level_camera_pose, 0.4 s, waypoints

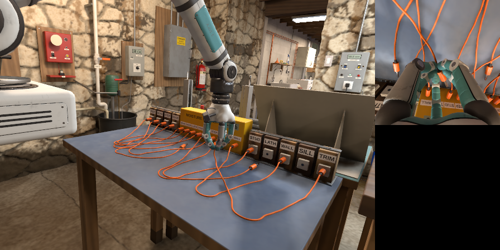R 116 254 740, 0 100 -1, -7 1 100, 17, tips 0 -14 146, 13 -5 145, 13 13 147, -13 10 146, -8 -3 144. Base. Camera 1074, 1 24 97, 100 -6 0
R529563435500600499493501600017t500500500i500500500m500500500r500500500l500500500 B500500500

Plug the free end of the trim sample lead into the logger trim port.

R520564443500600500490500600002t500504498i496502498m493494496r508497496l501500499
